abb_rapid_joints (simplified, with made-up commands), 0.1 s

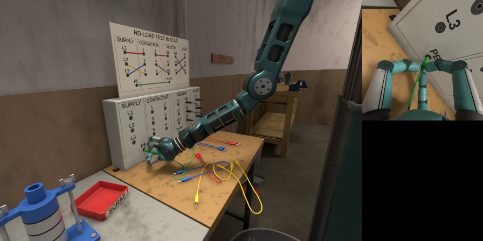R joints -27 10 50 69 -13 4, 549 196 52, 94 -2 -35, 16 -87 46, 12, tips 0 -14 136, 12 7 136, -13 7 136. Torso joints 787. Base. Camera 45 667 381, 55 -79 -27, -82 -57 -4
MoveAbsJ [-27.5,9.6,49.5,69.5,-12.6,4.1], v10, fine, tool0;
g_MoveTo 11.7;
Set_thumb [0.0,-13.7,136.1];
Set_index [12.2,7.0,136.5];
Set_middle [-12.7,7.3,136.0];
Set_torso [787.0];
Set_base [0.0,0.0,0.0];

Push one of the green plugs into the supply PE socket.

MoveAbsJ [-27.7,9.3,49.4,72.3,-11.9,0.8], v150, fine, tool0;
g_MoveTo 4.0;
Set_thumb [0.0,-9.8,136.2];
Set_index [8.2,4.1,136.5];
Set_middle [-8.8,5.4,136.0];
Set_base [0.1,0.0,0.0];
